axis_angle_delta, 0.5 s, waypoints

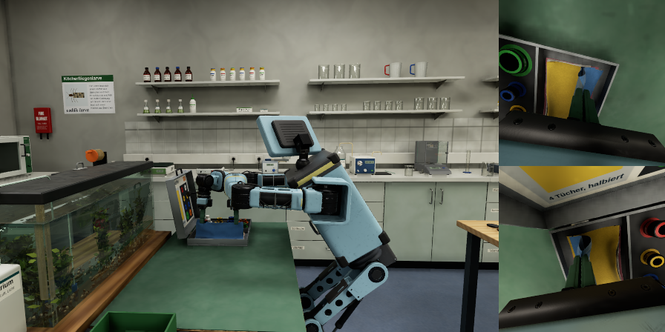R 646 -45 105, 7 10 -99, 0 -100 -10, 2. L 469 -45 101, 0 5 -100, 0 100 5, 2. Base. Camera 304 1542 579, 6 -99 -12, -100 -6 -1

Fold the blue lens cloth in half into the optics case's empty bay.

right position: 0.0 -3.3 -2.5; rotation: 1.00 -0.02 -0.02 3.5; gripper: 0.0
left position: -0.1 -3.2 -2.8; rotation: 1.00 -0.01 0.00 2.1; gripper: 0.1
base: 0.0 0.0 0.0
